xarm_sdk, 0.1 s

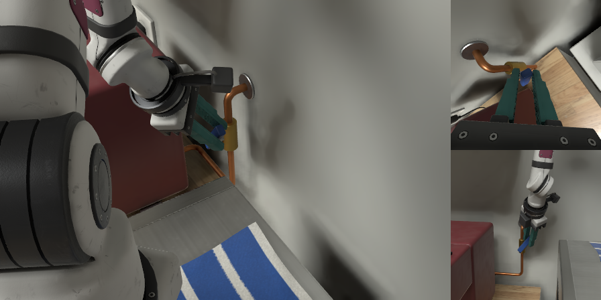R 427 30 1120, 50 -26 -83, -86 -5 -50, 20. Camera -193 -179 1660, 72 23 -66, 26 -96 -5
arm.set_servo_cartesian([427.0, 30.1, 1119.8, -148.8, -14.4, -95.3])
arm.set_gripper_position(212)

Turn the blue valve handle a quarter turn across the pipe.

arm.set_servo_cartesian([422.7, 24.5, 1111.8, -147.0, -7.9, -107.7])
arm.set_gripper_position(108)
